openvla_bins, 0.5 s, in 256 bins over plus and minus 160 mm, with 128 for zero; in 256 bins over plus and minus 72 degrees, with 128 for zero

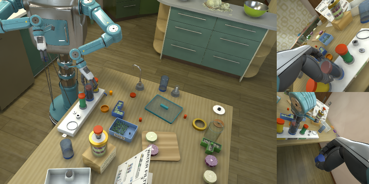R -588 -218 1401, -9 72 69, 26 69 -68, 23, tips 15 25 124, 21 63 125, 4 63 125. L -323 -38 1434, -10 72 69, -85 -42 32, 64, tips 15 -7 124, 21 -86 125, 4 -86 125. Base. Camera 1146, 9 -72 -69

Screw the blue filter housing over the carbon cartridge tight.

128 128 128 128 128 128 20 128 128 128 128 128 128 128 128 128 127 128 128 129 121 121 171 128 128 128 128 128 128 128 128 128 128 128 128
